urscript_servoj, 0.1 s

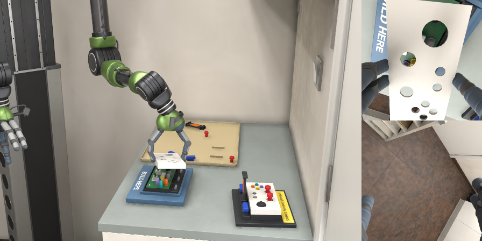R joints 0 -35 130 0 -99 0, 310 -221 1003, 58 0 -82, 82 0 58, 126, tips 0 -75 146, 12 74 147, -12 74 147. L joints -7 -1 94 -29 -71 -105, 518 196 944, 12 -18 -98, 51 85 -9, 80, tips 0 48 145, 12 -49 147, -12 -49 147. Torso joints 823. Base. Camera 1600 -653 1534, -73 61 -32, 64 77 0
servoj([-0.0025, -0.6180, 2.2658, -0.0019, -1.7293, 0.0066]) # right
rq_move(0) # right
set_thumb([0.000, -0.075, 0.146]) # right
set_index([0.012, 0.074, 0.147]) # right
set_middle([-0.012, 0.074, 0.147]) # right
servoj([-0.1206, -0.0156, 1.6361, -0.5074, -1.2310, -1.8351]) # left
rq_move(94) # left
set_thumb([0.000, 0.048, 0.145]) # left
set_index([0.012, -0.049, 0.147]) # left
set_middle([-0.012, -0.049, 0.147]) # left
set_torso([0.823])
set_base([0.000, 0.000, 0.0000])

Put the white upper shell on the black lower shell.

servoj([-0.1915, -0.0130, 1.5522, -0.5705, -1.1716, -2.0151]) # left
rq_move(125) # left
set_thumb([0.000, 0.031, 0.144]) # left
set_index([0.012, -0.035, 0.146]) # left
set_middle([-0.012, -0.035, 0.147]) # left
